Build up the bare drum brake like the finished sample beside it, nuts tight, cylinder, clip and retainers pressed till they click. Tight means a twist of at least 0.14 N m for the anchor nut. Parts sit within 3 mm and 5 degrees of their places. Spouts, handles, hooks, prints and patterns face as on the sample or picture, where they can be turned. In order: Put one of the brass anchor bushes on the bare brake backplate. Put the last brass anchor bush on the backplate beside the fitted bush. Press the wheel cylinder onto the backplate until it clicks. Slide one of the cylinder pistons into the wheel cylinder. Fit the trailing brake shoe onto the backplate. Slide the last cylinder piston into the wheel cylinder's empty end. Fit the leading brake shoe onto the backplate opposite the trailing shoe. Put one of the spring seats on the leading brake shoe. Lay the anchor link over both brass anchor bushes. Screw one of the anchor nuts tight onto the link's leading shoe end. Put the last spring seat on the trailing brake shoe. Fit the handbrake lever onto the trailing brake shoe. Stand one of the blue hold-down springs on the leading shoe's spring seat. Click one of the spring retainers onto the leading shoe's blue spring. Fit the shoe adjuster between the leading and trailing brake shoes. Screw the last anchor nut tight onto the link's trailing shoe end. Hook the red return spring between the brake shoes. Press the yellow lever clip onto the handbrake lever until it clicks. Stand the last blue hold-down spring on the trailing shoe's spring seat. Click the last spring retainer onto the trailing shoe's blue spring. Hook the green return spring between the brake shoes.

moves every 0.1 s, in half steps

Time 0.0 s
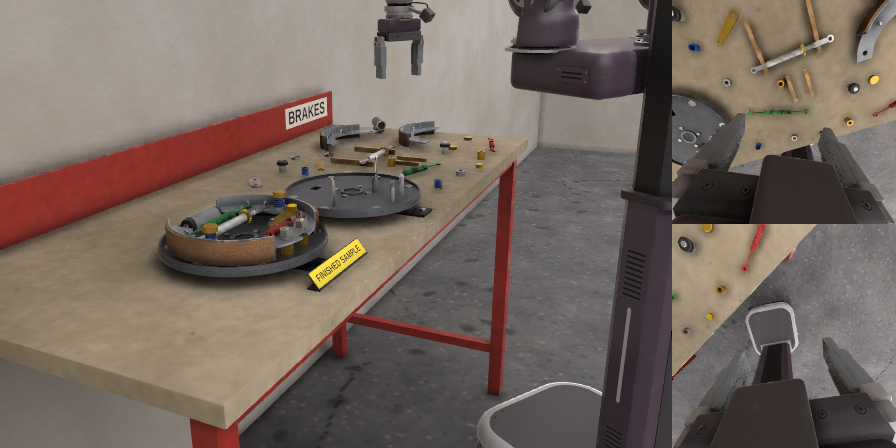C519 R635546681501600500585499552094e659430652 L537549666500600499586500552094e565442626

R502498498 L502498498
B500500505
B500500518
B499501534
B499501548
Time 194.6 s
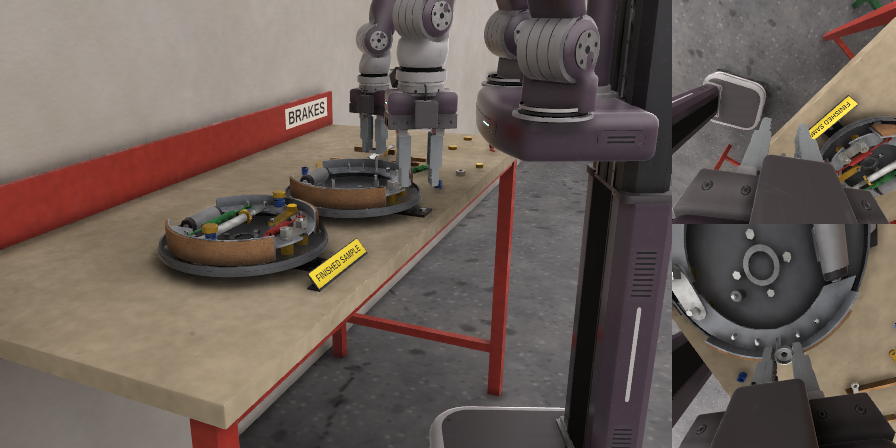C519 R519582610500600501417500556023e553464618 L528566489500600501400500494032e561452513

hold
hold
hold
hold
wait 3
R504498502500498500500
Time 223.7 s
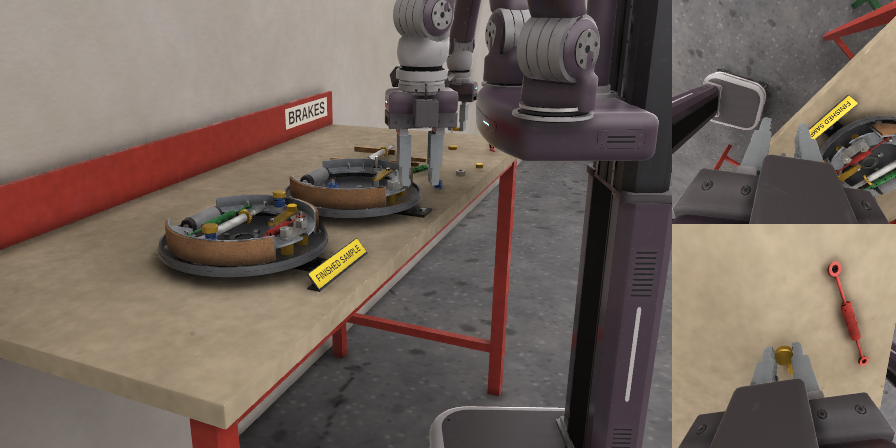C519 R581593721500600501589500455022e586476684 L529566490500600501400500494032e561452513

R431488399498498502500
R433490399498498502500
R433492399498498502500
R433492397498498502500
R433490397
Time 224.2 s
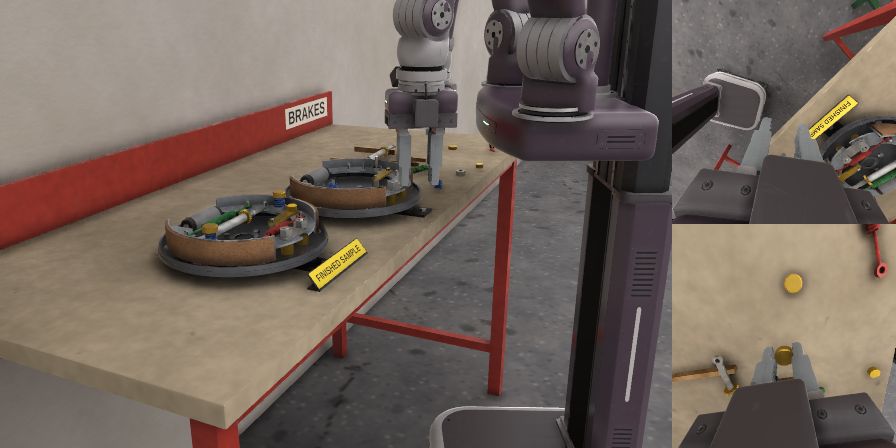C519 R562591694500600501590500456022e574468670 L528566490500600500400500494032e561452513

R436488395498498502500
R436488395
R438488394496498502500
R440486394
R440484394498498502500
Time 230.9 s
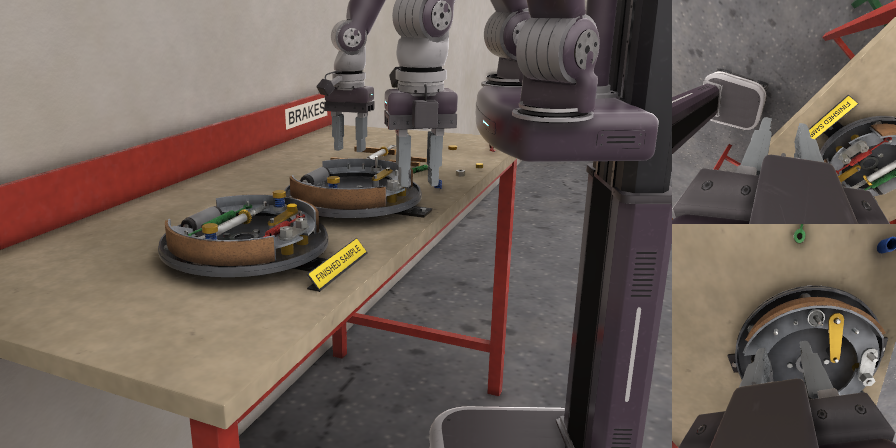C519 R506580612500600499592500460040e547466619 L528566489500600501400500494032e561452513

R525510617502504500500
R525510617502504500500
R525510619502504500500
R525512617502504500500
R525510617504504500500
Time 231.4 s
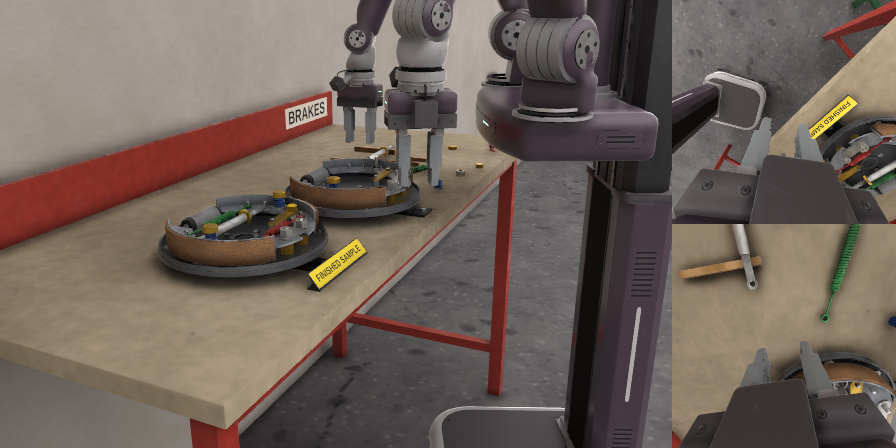C519 R513583644500600499590500457040e549466637 L528566489500600501400500494032e561452513

R525508619504504498500
R525508617502504498500
R524510611502504500500
R523512601
R517512576502502500500
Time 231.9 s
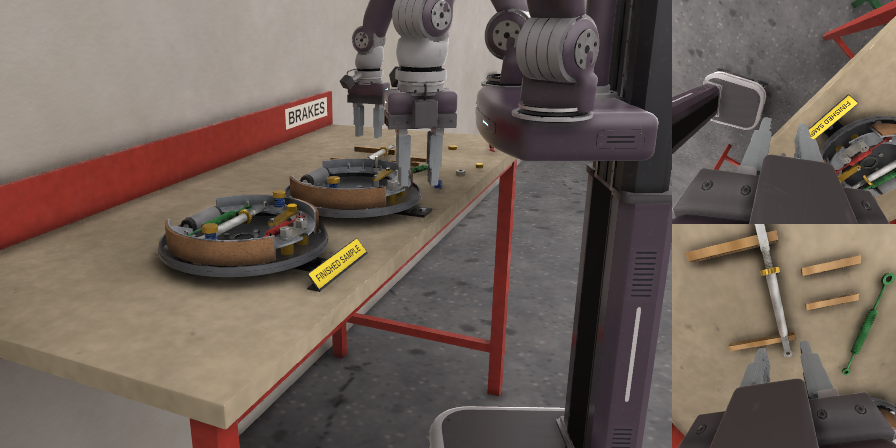C519 R520586674500600499589499454040e551469655 L528566489500600501400500494032e561452513

R511510549
R506506525
hold
R502500500
R502500500502500500500
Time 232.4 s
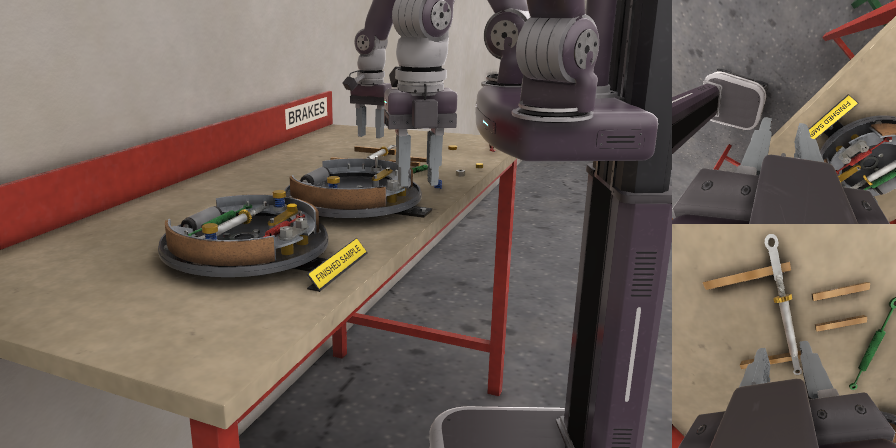C519 R521588680500600499588500453040e551471659 L528566489500600501400500494032e561452513

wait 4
R502498498
hold
R502498498
hold
hold
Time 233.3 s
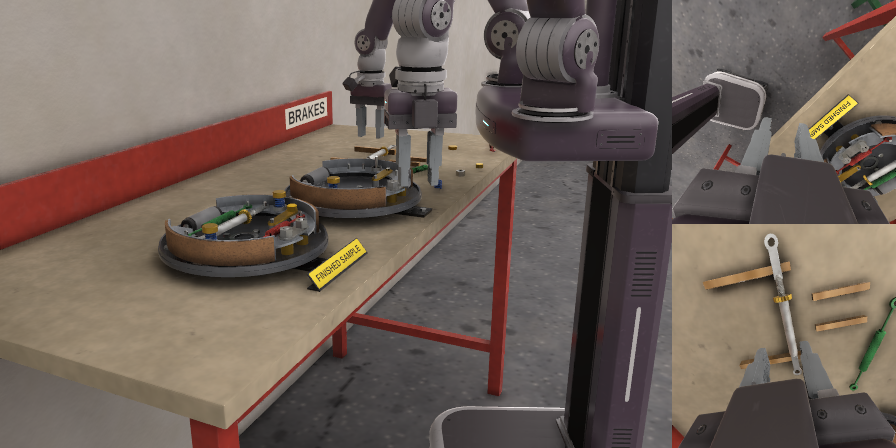C519 R521588680500600500588500453040e551471658 L528566489500600501400500494032e561452513

R507514495500498500490
R509528489
R509536489500498500500
R507538491
R505536494500498500500
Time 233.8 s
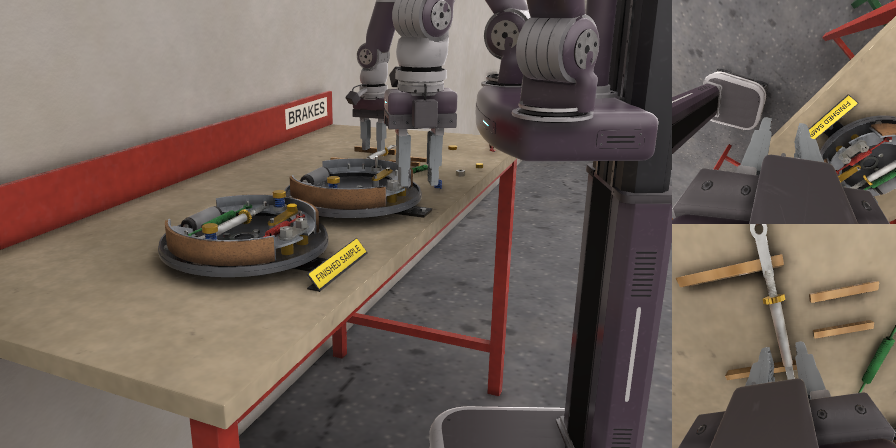C519 R522597677501600500589499455030e548476660 L528566489500600501400500494032e561452513

R502530498
R504522500
R504514500
hold
hold
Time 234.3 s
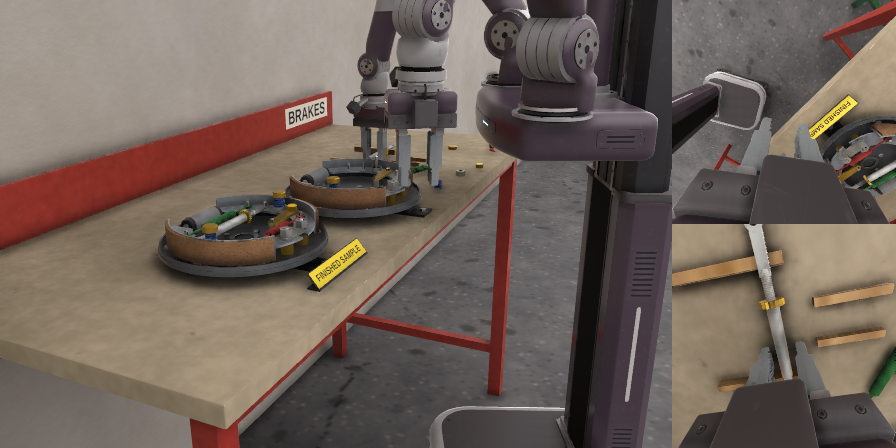C519 R523601677500600500589500455030e546480661 L528566490500600501400500494032e561452513

R500498500502500500470
hold
hold
hold
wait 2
R502476496
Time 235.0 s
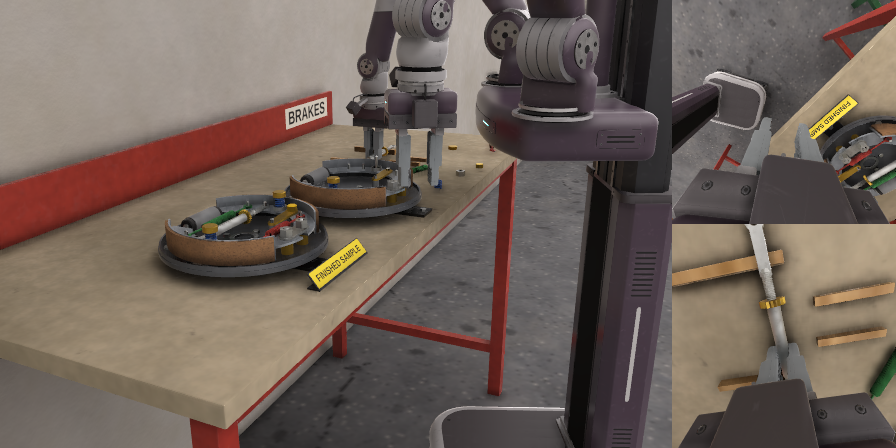C519 R523601677501600500589500455013e546480661 L528566490500600501400500494032e561452513

R499454488
R494446459
R485448426
R477456401
R472468389498500500500
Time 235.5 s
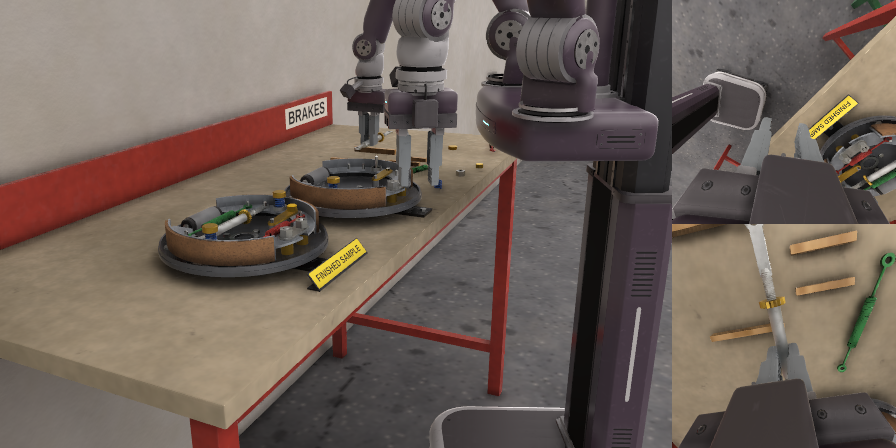C519 R518588660501600502589500455013e548470648 L528566489500600501400500494032e561452513

R471476385
R473480383
R473482383
R473482383496502502500
R473484383
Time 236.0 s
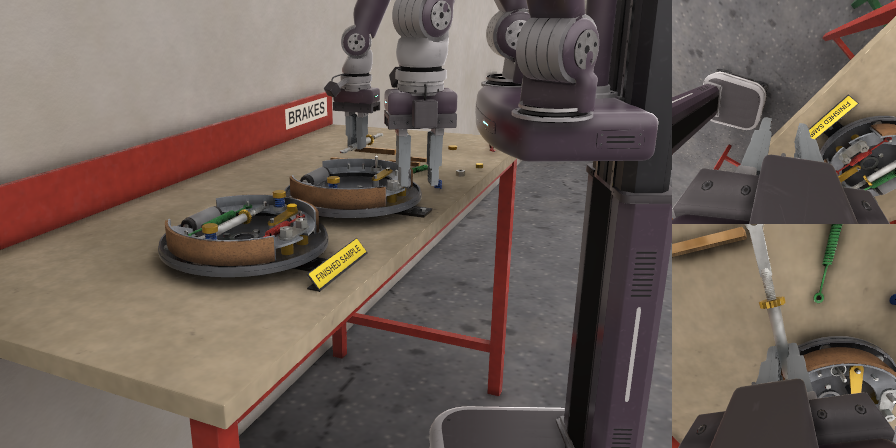C519 R509583628500600501589500454013e547467629 L528566489500600501400500494032e561452513

R473488383
R471490383
R471490383
R473492383
R474494389
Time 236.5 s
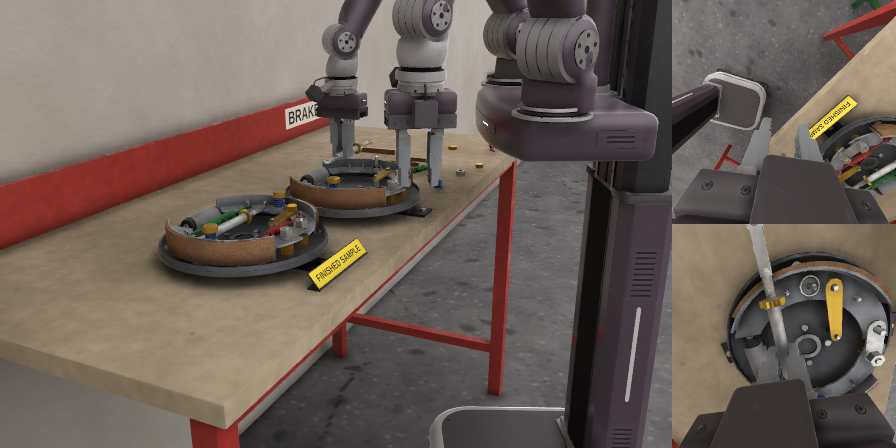C519 R501581596500600501589500454013e544470612 L528566489500600501400500494032e561452513

R481504408
R486514432
R491524463
R497530488498500500500
R500522498498500500500
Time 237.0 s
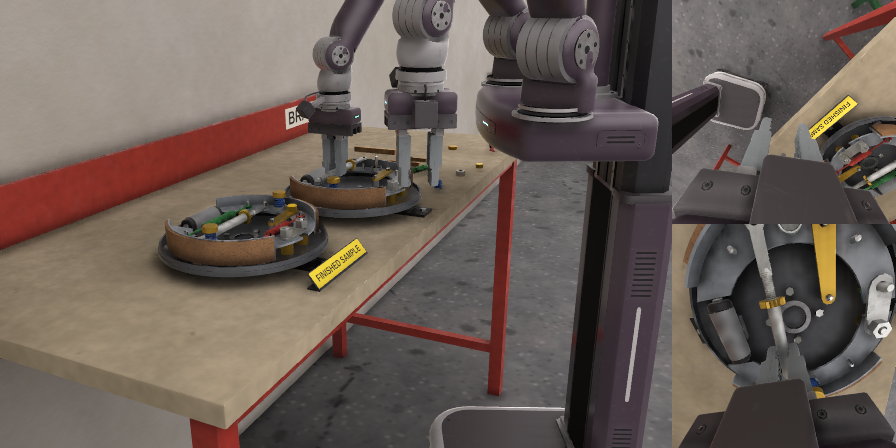C519 R498587584500600500589500454013e540477603 L528566489500600501400500494032e561451513

hold
hold
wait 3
R502498504
hold
hold
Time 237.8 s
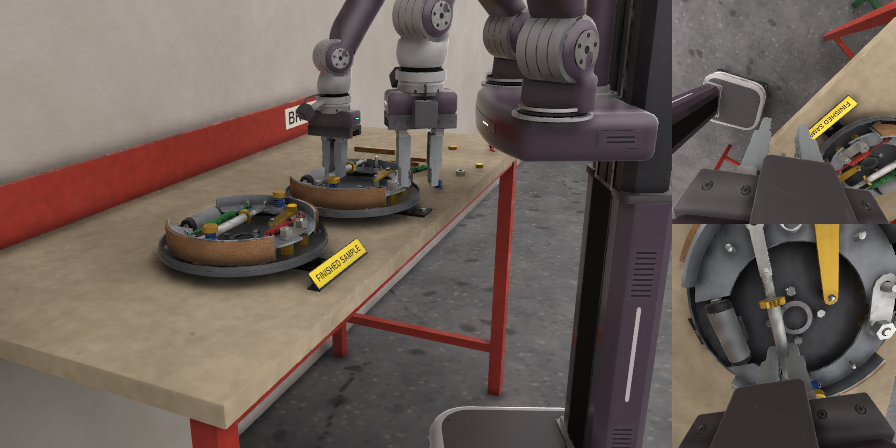C519 R497588584500600500589500454013e540478603 L528566489500600501400500494032e561452513

hold
hold
R504498500502498500500
hold
R504496500502498500500
R504500500
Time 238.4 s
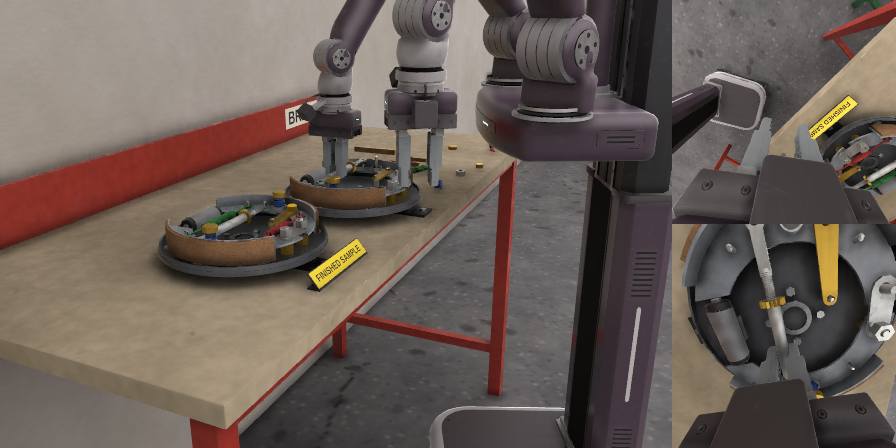C519 R498588584500600501589501455013e540478602 L528566489500600501400500494032e561452513

R502504502
R502508502
R502508502
R502508502
R502508502
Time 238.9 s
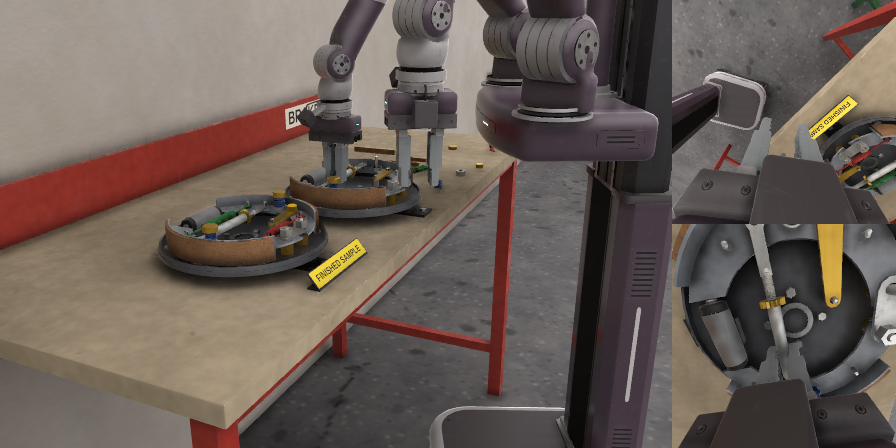C519 R498590584500600502589500455013e539479602 L528566489500600501400500494032e561451513

R502508502
R502508502
R502506502
hold
hold
R502500502500500500510
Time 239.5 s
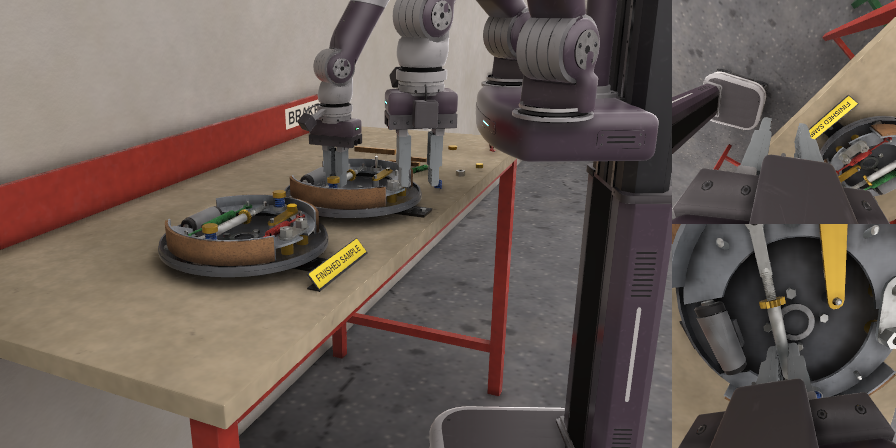C519 R498592584500600501589501455013e538481601 L528566489500600501400500494032e561452513

R502496502500500500505
R502484502
R504468502
R504454502
R502444500
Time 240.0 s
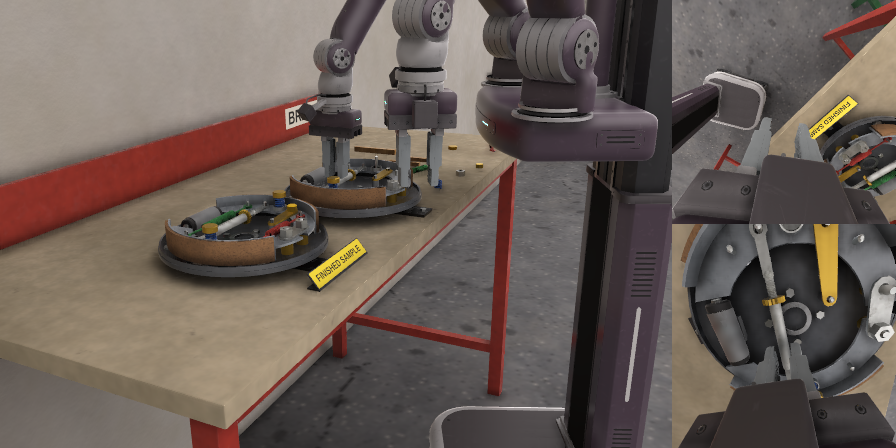C519 R498586584500600501589501455018e541476602 L528566489500600501400500494032e561451513

R502452500
R502468502
R502482502
hold
hold
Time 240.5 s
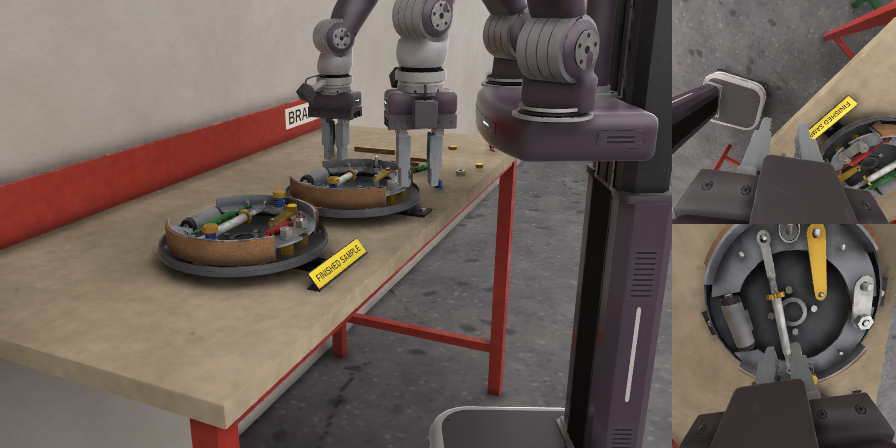C519 R498579584500600502589501455018e543472604 L528566489500600501400500494032e561452513

hold
B499501497
B495503486
B490506471
B485509458
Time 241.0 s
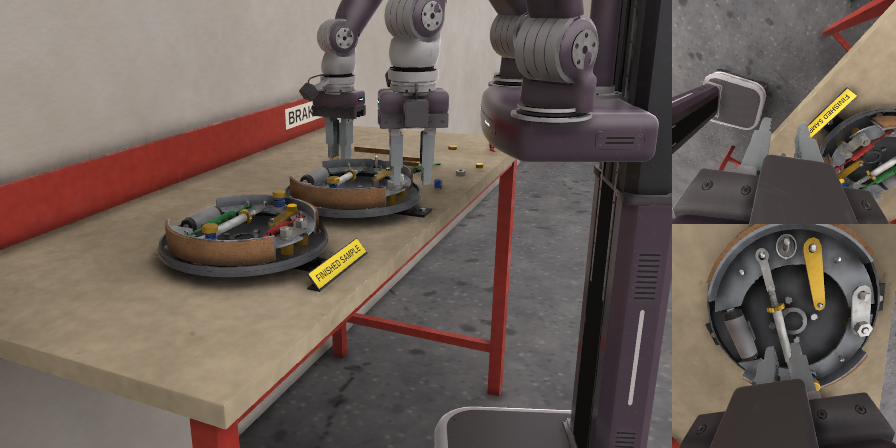C519 R501579589500600502586500450018e547472605 L525566492500600501400500500032e560451514

B481511447
B478513437
B476515431
B475515430
B476515431
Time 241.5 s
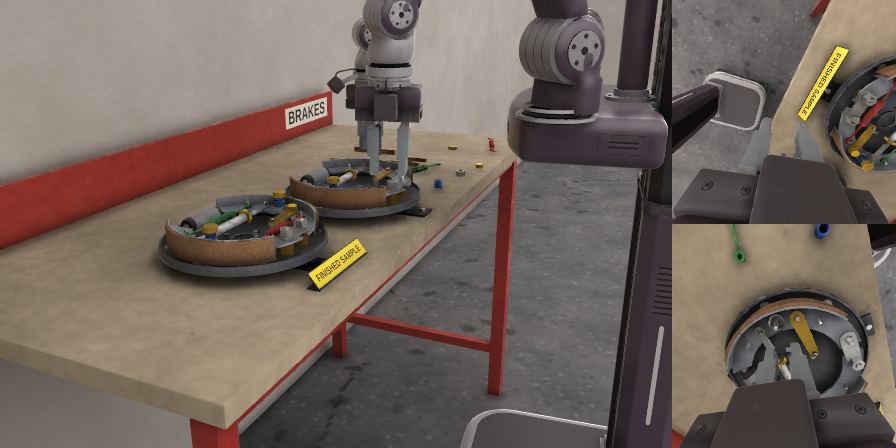C519 R518579605501600501571501430018e566472610 L518566506500600501403500525032e557452518

B478514435
B480512442
B484510453
B488507466
B493504480
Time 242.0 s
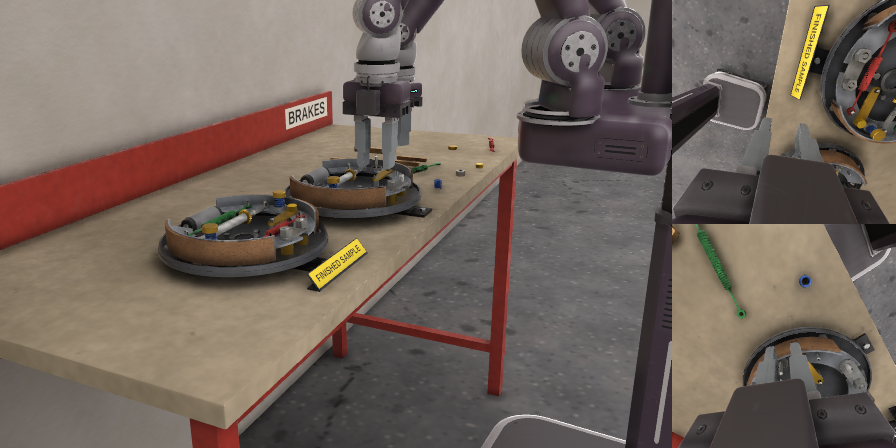C519 R533578614501600501557501418018e582472610 L515566517500600501409500542032e555452522

hold
hold
hold
hold
hold
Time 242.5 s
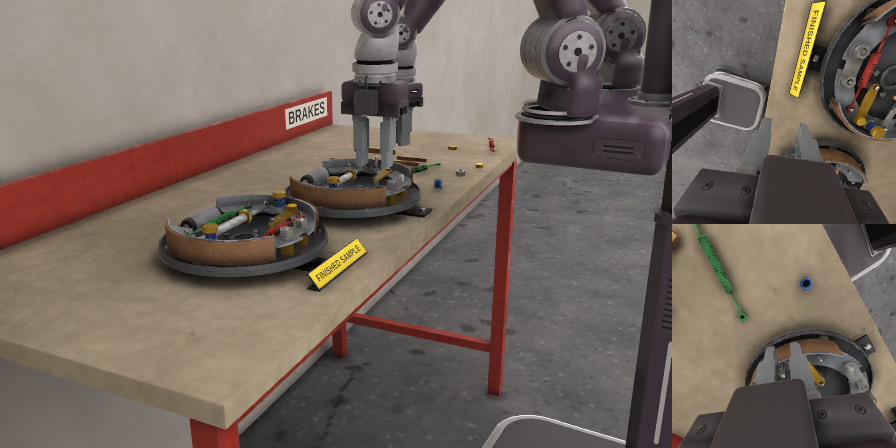C519 R533579615501600501557500418018e582472610 L514566517500600501410500543032e555452522

R510490503500490500522
R517484510500478500500
R524492518500462500500
R528504521500448500500
R532510523500442500500
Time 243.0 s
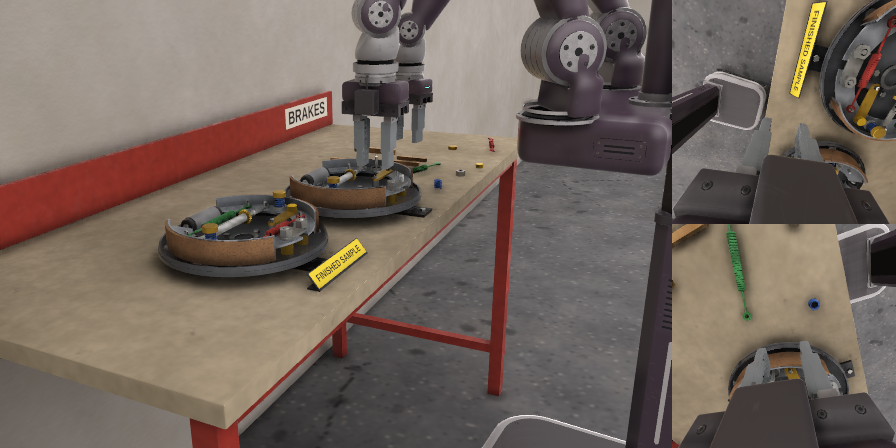C519 R538578618501600501581500441040e585470612 L514566517500600501410500543032e555452522

R534512523500440500500
R534510523500440500500
R536512524500442500500
R534512523500442500500
R534512523500440500500
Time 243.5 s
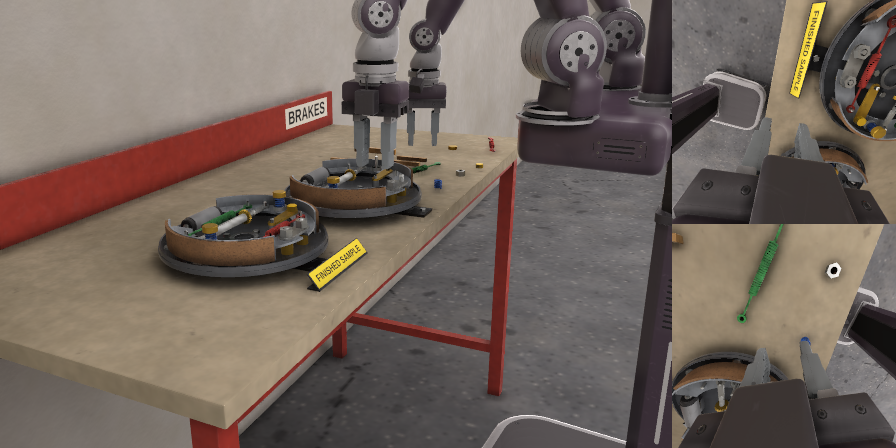C519 R547581624500600501599500489040e589468616 L514566517500600501410500543032e555452522

R534512525500440500500
R536512524500440498500
R536512524500440500500
R534510523500440500500
R534510523502440500500
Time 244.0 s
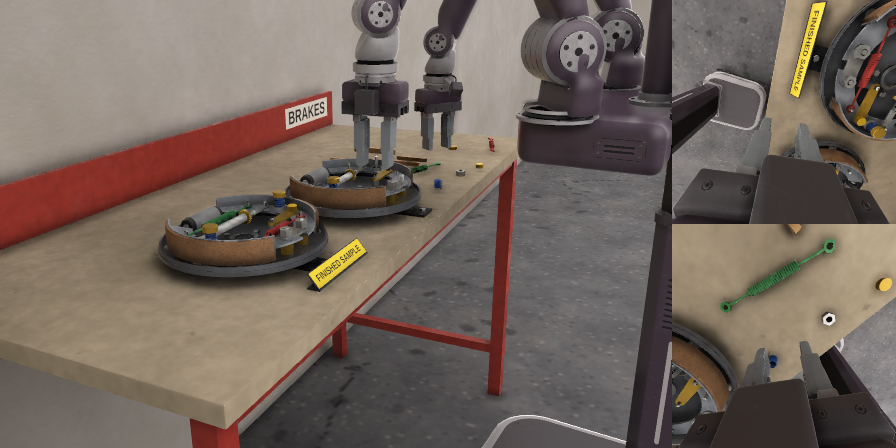C519 R556585630500600500589500545040e591468620 L514566517500600501410500543032e555452522

R534510523502440500500
R534508523500440500500
R534508523500440500500
R536508524502440500500
R534508523502440500500
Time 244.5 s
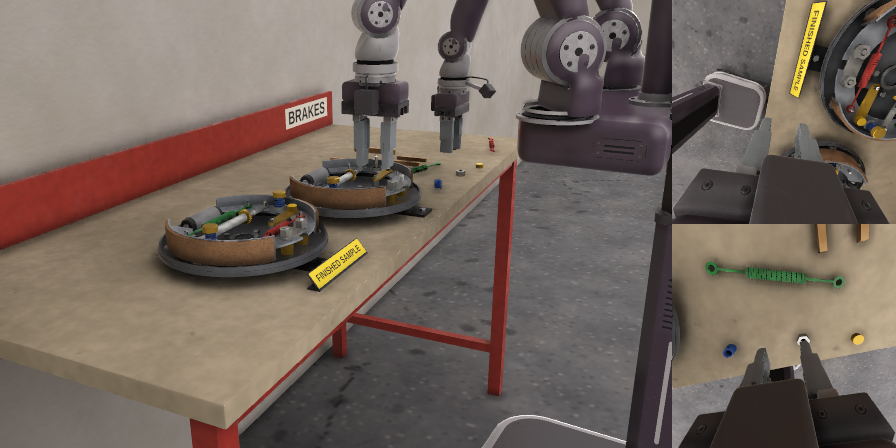C519 R565588637500600500545500590040e594468625 L514566517500600501410500543032e555452522

R534510523502440500500
R532510523502444500500
R524512518500456500500
R519514512500472500500
R512508505502486500500
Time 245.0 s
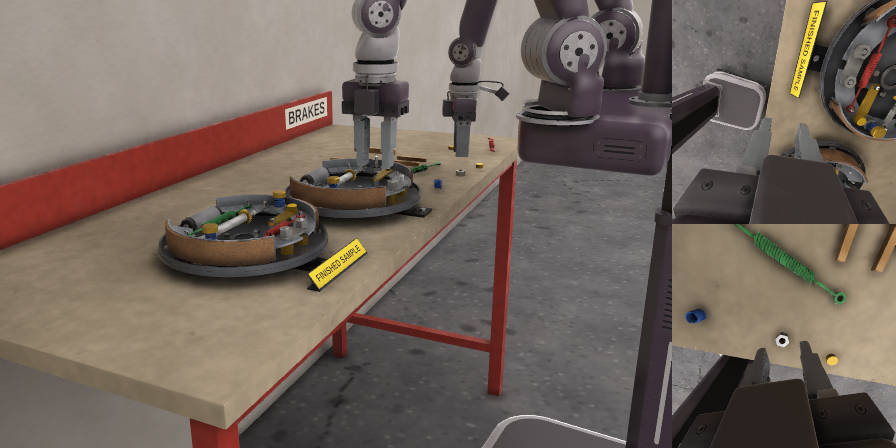C519 R572592642499600499505501600040e596469629 L514566517500600501410500543032e555452522

hold
R502498500
hold
R502502500500500500497
R500520498
